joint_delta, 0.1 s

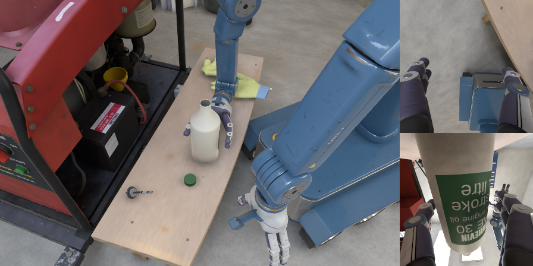R joints 61 6 65 -53 95 -92, 510 -104 425, 68 73 -1, -73 68 0, 110, tips 0 -63 148, 12 64 149, -12 64 149. L joints 110 0 88 0 -22 90, 546 225 492, 0 0 -100, 0 -100 0, 126, tips 0 75 145, 12 -74 147, -12 -74 147. Torso joints 472. Camera 762 396 1134, -26 -57 -78, -91 42 -1

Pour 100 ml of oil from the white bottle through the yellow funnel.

R496477466526475516506t500497497i500502497m500502497 L500500499500500500500
